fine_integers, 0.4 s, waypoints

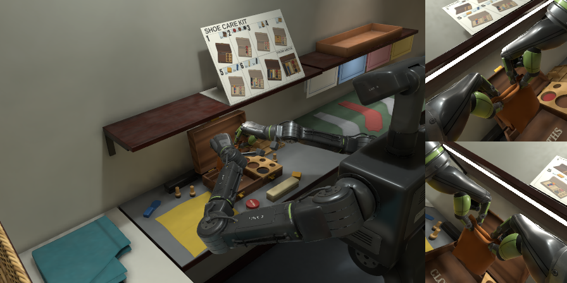R 648 -26 177, 61 29 -74, 67 32 68, 0, tips 19 35 124, 27 48 125, 4 42 123, -10 43 56, -22 42 51. L 651 44 175, 60 -29 -74, -68 31 -67, 0, tips 18 -34 124, 24 -49 125, 7 -45 124, -10 -44 56, -22 -42 51. Base. Camera -329 849 913, 69 -54 -48, -64 -77 -6
64781,-2590,17704,13970,22113,8598,0,1903,3504,12360,2652,4784,12494,372,4202,12281,-990,4339,5569,-2215,4175,5087,65071,4354,17502,-14161,22110,-8531,0,1795,-3439,12406,2361,-4863,12520,712,-4468,12449,-1041,-4350,5566,-2165,-4224,5073,0,0,0

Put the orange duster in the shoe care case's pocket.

67370,-2602,15793,13965,22099,8608,0,1554,4177,12169,2229,4197,12301,536,4239,12308,-998,4358,5541,-2185,4175,5089,67671,4273,15628,-14157,22087,-8553,0,1591,-4237,12203,2161,-4163,12220,512,-4168,12249,-1056,-4370,5529,-2110,-4228,5075,-1,-20,-1
